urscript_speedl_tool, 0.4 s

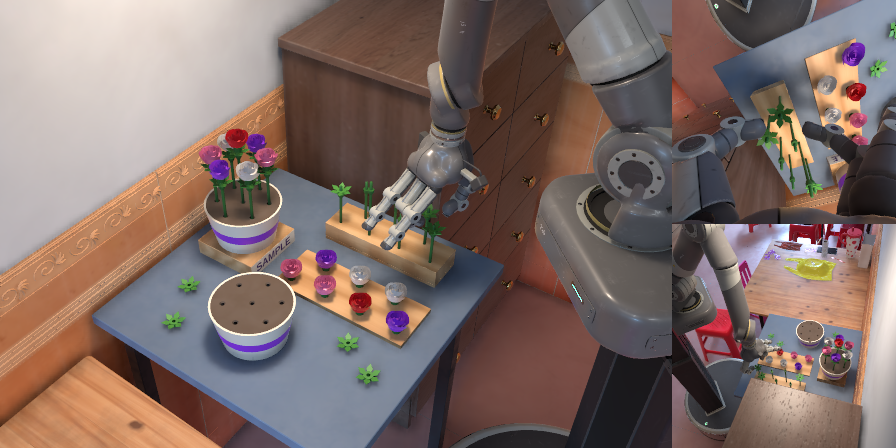R 179 893 1060, -5 100 -2, -85 -5 -52, 45, tips 0 -35 157, 30 125 157, 0 33 160, -30 124 157. Base. Camera 1827, 0 65 76, 100 0 0

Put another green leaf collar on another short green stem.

speedl(in_tool([0.090, 0.148, -0.012, -0.01, 0.03, -0.12]), a=5)
rq_move(179)
set_thumb([0.000, 0.000, 0.000])
set_index([0.000, 0.000, 0.000])
set_middle([0.000, 0.000, 0.000])
set_ring([0.000, 0.000, 0.000])
set_base([0.000, 0.000, 0.000])
